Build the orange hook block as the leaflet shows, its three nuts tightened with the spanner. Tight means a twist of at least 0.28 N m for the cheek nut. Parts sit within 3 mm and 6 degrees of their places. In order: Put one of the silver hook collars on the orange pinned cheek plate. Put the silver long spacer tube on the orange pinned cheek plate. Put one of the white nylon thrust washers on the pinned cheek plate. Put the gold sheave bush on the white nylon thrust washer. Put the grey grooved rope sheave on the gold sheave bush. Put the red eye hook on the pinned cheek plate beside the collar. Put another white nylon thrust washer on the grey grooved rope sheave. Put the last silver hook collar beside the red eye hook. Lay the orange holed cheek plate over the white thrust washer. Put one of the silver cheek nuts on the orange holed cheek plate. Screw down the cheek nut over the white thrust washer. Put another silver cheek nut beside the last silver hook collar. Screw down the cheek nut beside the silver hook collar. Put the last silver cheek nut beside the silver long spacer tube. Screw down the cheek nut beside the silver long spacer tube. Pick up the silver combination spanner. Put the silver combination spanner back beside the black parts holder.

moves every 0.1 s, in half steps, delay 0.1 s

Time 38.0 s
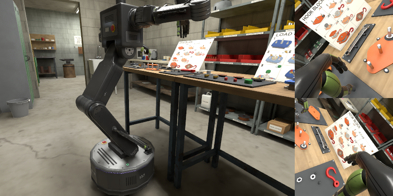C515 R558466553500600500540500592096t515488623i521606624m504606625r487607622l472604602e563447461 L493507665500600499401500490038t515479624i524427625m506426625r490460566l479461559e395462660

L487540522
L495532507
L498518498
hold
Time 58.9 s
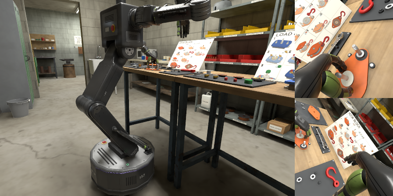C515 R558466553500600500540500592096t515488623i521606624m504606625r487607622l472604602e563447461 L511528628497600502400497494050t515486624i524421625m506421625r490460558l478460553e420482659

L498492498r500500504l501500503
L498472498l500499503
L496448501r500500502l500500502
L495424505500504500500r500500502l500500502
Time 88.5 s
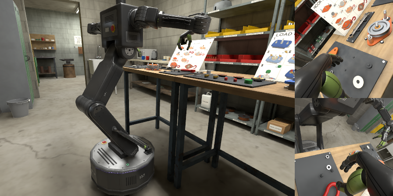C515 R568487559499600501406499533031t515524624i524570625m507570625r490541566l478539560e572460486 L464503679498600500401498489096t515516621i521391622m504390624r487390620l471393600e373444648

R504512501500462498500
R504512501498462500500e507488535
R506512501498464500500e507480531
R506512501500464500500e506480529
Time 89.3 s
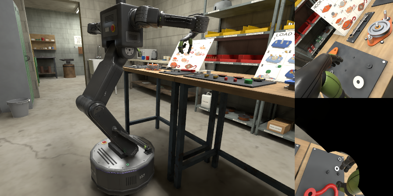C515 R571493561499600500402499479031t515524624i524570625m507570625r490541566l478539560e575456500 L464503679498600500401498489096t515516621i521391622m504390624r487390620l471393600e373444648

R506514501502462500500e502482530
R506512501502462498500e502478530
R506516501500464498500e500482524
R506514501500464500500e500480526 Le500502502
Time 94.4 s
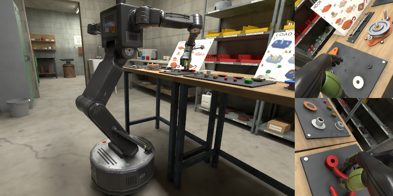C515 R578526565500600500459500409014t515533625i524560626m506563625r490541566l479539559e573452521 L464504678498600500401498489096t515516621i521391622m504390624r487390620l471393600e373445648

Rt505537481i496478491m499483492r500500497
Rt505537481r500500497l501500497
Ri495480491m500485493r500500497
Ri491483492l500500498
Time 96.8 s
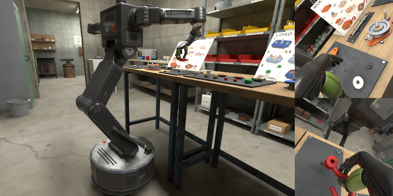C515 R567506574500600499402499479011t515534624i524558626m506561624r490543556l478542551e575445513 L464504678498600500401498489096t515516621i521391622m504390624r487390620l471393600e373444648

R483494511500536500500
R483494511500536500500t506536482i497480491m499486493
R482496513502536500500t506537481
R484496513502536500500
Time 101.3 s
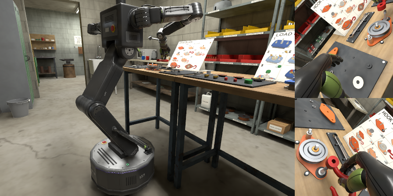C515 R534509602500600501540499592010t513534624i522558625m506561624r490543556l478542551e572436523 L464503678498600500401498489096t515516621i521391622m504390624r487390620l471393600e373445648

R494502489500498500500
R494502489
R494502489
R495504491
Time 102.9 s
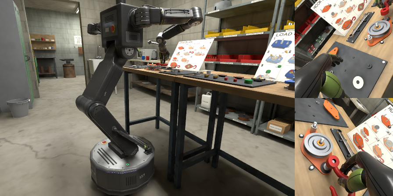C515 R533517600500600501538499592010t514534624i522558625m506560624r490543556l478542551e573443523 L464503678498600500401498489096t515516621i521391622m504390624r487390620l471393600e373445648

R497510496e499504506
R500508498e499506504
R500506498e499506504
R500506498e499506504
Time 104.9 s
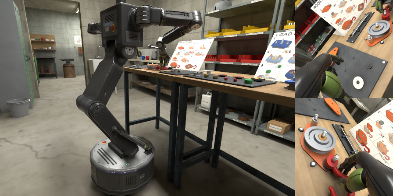C515 R534525600501600501539499592011t516533624i527558625m506560624r490543556l478542551e573447525 L465503678498600500401498489096t515514622i523393624m506392625r488446606l475433605e373444648

Li501501500l501505473
Ri495482492 Lr500500496
R500496498500500500500 Ll501500496
Lr500500499
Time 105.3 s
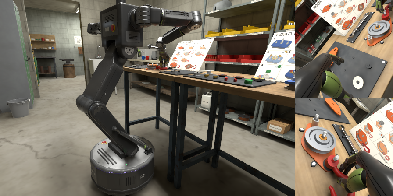C515 R533525600501600501539499592011t516534624i525558626m506560624r490543556l478542551e573447525 L464503678498600500401498489096t515512623i524395624m506394625r490460567l478461561e373444648

hold
hold
R500498498t504529488i497485494m499489495
Rt501512497i499494498m499496498
Rt500499500i500501500m500501500
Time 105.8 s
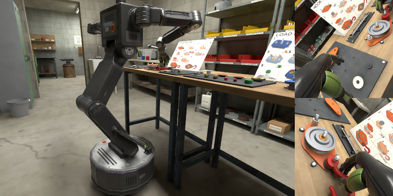C515 R533525600501600501539499592011t516534624i524558626m506560624r490543556l478542551e573448525 L464503678498600500401498489096t515512623i524394624m506394625r490460566l479461560e373444648

Rt500498500i500503500m501503500
Rt500496499i500505500m501505500
Rt500492499i500510499m500510500r500499502l500500502
Ri500508500m500507501r500498506l501498505
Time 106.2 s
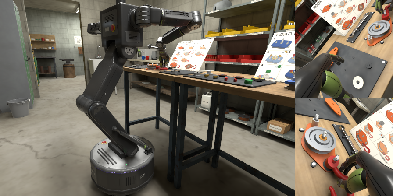C515 R533525600501600501539499592017t515530625i524561626m506563624r490543556l478542551e573447525 L464503678498600500401498489096t515512623i524394624m506394625r490460566l479461560e374444648

Rt500496500i500505500m500502501r500498504l501497505
R501496496r500497504l501498505 Lt500496501i500506501m500506500
R499480496t500501500i500499500r500498504l500500503 L500510498t500488501i500516501m500513500
R497458496l500500503 L500526498t500489501i500516501m500513500
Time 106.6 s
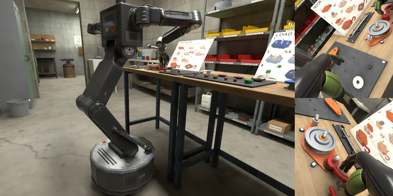C515 R533525600501600501539499592030t515524624i524569625m506569625r490541561l478539556e573447525 L464504678498600500401498489096t515512623i524396624m506395625r490460566l479461560e374444648

R501432492t500501500 L501546496500502500500t500487500i500513500m500513500
R510414482r500501502e502436469 L501560496t500489500m500506500
R520420461e504438443 L500552498t500494500i500504500m500505500
R531436439l501500501e506452414 L500534498t500496500m500502500
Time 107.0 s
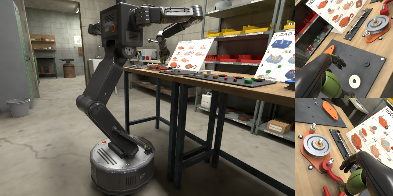C515 R534512598501600501539499592028t515525624i524568625m506568625r490539565l478539559e573438521 L465513678498600500401498490069t515496624i524414625m506411625r490460566l479461560e375446649

R541456421e502472393 L501516496t500487500i499507500m500507500r500500498l500499499
R546470414e495486383 Lt500496500i500502500m500502500r500500499l500499500
R546476412 Lt500501500i500499500m500502500r500500501
R546476412500502500500 Lr500500501l500500501
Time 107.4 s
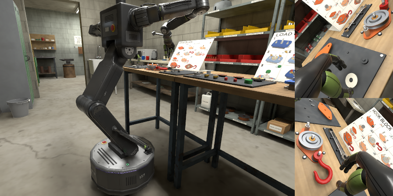C515 R542502583500600501539499592028t515525624i524568625m506568625r490540566l479539560e574431498 L465518678498600500401498490054t515486624i523419625m506416625r490460565l479461559e376447650

R546478412
R546480414 Lt500501500
R543484421498500500500
R536488430
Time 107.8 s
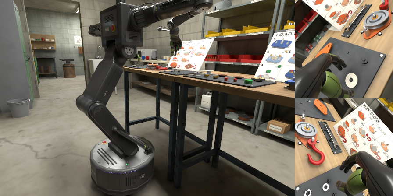C515 R552497565500600501540499592028t515525624i524568625m506568625r490540566l479539560e566435470 L464518679498600500401498489061t515491624i524416625m506415625r490460566l479461560e376447650

R527502450
R516514469
R508512485
hold
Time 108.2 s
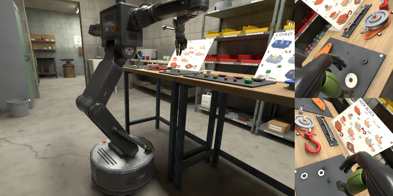C515 R558497554499600501539499592028t515525624i524568625m506568625r490540566l479539560e558442455 L464518678498600500401498489061t515491624i524416625m506415625r490460566l479461560e376447650

hold
hold
hold
L498510498
L498522498
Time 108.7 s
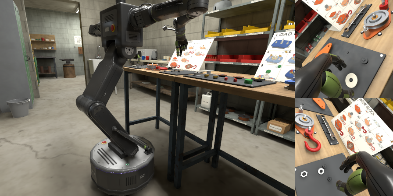C515 R558498553500600501539500592028t515525624i524568625m506568625r490540566l479539560e558442454 L465518678498600500401498490061t515491624i524416625m506415625r490460566l479461560e376447650

L500532498
L500532500
L500524498
L500514498
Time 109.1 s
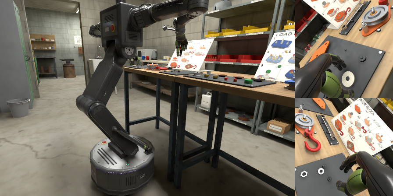C515 R558498553500600501539500592028t515525624i524568625m506568625r490540566l479539560e558442454 L464524679498600500401498490061t515491624i524416625m506415625r490460566l479461560e377449651

hold
hold
Lt500495500i500505500m500505500
hold
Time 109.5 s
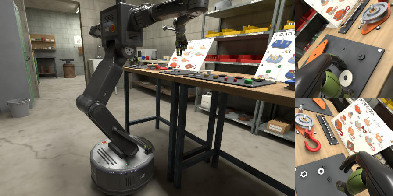C515 R558498553500600501539500592028t515525624i524568625m506568625r490540566l479539560e558442454 L464527678498600500401498490061t515491624i524416625m506415625r490460566l479461560e378450651

Lt500495500i500505500m500505500
Lt500496500i500505500m500505500
Lt500496500i500505500m500505500
Lt500496500i500505500m500505500
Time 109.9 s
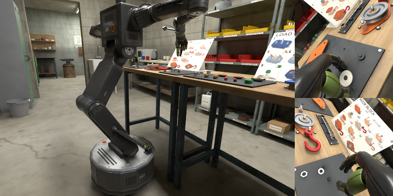C515 R558498553500600501539500592028t515525624i524568625m506568625r490540566l479539560e558442454 L464526678498600500401498490050t515486624i524421625m506421625r490460566l479461560e378450651

Lt500496500i500505500m500505500
Lt500496500i500505500m500504500
Lt500496500i500505500m500505500
Lt500501500i500502500m500499500
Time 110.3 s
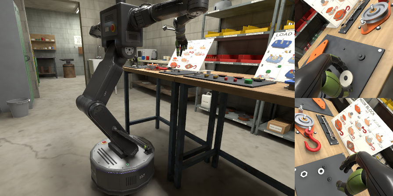C515 R558498553500600501539500592028t515525624i524568625m506568625r490540566l479539560e558442454 L464526678498600500401498490040t515482625i524427625m506427625r490460566l479461560e378450651

Lt500495499m500501499l500500499
Lt500490498i499503499m500503499r500500497l500500498
Lt501487498i499505499m500505499l501500497
Lr500500497
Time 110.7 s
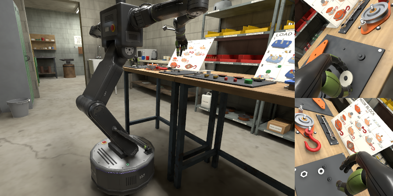C515 R558498553500600501539500592028t515525624i524568625m506568625r490540566l479539560e558442454 L464526679498600500401498490038t515481624i524428625m506427625r490460566l478461559e378450651

Li499506499m500507499r500500497l501499497
Lm500507498r500500497
Lr500500497l500500498
L500496498r500500497l500500498
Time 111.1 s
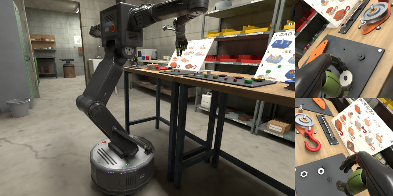C515 R558498553500600501539500592028t515525624i524568625m506568625r490540566l479539560e558442454 L464526679498600500401498490037t515480624i523429625m506428625r490460561l479460555e378450651

L500480498
L500458498t500488498i500506499r500499497l500499498
L503428493
L512408482
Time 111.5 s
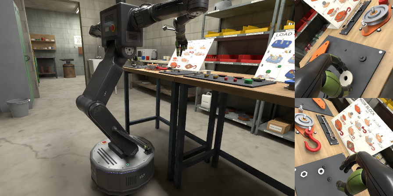C515 R558498553500600500539500592028t515525624i524568625m506568625r490540566l479539560e558442454 L464522679498600500401498489037t515480624i523429625m506428625r490460559l479460553e377448651

L533418461r499499499l500499498
L555446437500502502500
L570474423
L573490420502502500500r500499499
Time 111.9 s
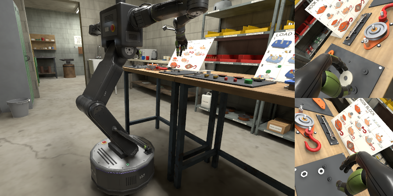C515 R558498553500600501539500592028t515525624i524568625m506568625r490540566l479539560e558442454 L471507670498600500401498490037t515480624i524429625m506428625r490458557l478458551e377448651

L575496418502502500500
L573496418500502500500
L573496417500502500500e582550532
L573496417502502500500e595550528
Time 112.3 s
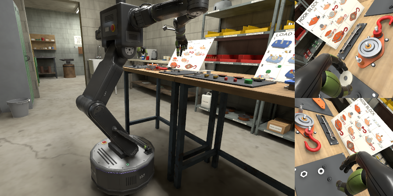C515 R558498553500600500539500592028t515525624i524568625m506568625r490540566l479539560e558442454 L488506654497600501400497492037t515480624i524429625m506428625r490458556l478458551e390458658

L575496416502502500500e607546525
L571500419
L562508426500502500500
L552520440
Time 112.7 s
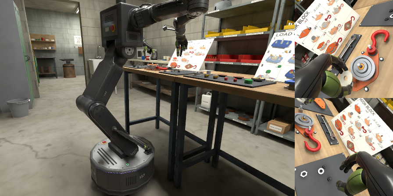C515 R558498553500600500539500592028t515525624i524568625m506568625r490540566l479539560e558443454 L504506636497600501400497493037t515480624i524429625m506428625r490458556l478458551e412468663

L531530463
L512534482
L499522496
L496508501
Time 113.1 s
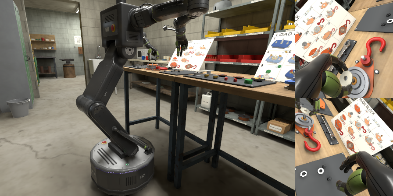C515 R558498553500600501539500592028t515525624i524568625m506568625r490540566l479539560e558443454 L512512627496600501400497494037t515480624i524429625m506428625r490458556l478458551e424475662

hold
hold
hold
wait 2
L496498503
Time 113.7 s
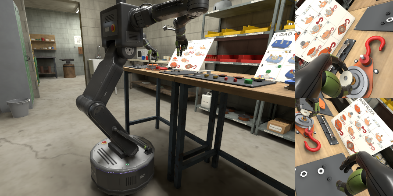C515 R558498553500600501539500592028t515525624i524568625m506568625r490540566l479539560e558443454 L512513627497600501400497494037t515480624i524429625m506428625r490458556l478458551e423475662

Lt502488498r500499500
hold
hold
L497500496
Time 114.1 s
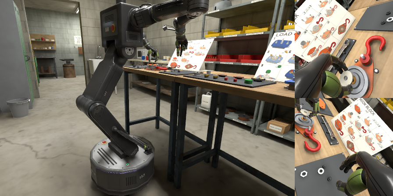C515 R558498553500600501539500592028t515525624i524568625m506568625r490540566l479539560e558443454 L512513628497600501400497494037t516481624i524429625m506428625r490457556l478458551e423475662

L497504494
L495506493
L495508497
L498508500
